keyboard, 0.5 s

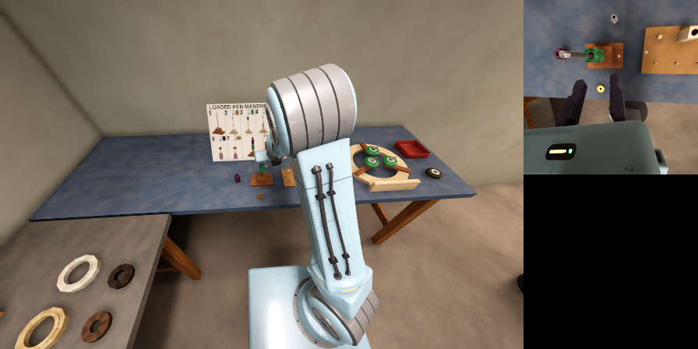R 39 512 545, -13 87 47, 97 1 25, 36. Camera 1507, 0 74 67, 100 0 0

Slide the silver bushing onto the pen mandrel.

> d30 f26 w41 k1 q20
